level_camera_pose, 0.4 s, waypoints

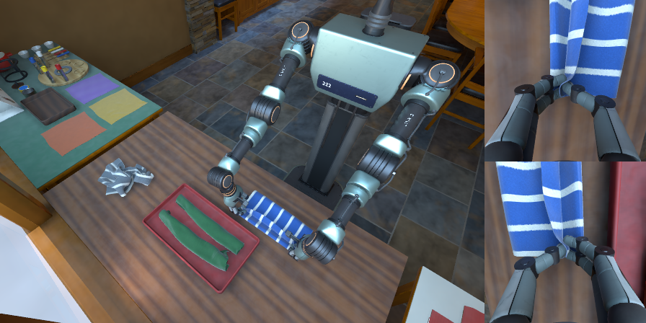R 2 916 472, 34 94 -1, -60 21 -77, 0, tips 0 -5 143, 12 5 145, -12 4 144. L 205 917 311, -9 94 33, 61 -21 76, 0, tips 0 4 143, 12 -6 145, -12 -6 145. Base. Camera 1724, 0 78 62, 100 0 0
R501729368534594499440521423000t500500500i500500500m500500500 L551729328491594533561479576000t500500500i500500500m500500500 B500500500

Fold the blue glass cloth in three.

R500729368533594498440520423000t500504498i500495498m500497499 L551730328t500497498i500505498m500505497
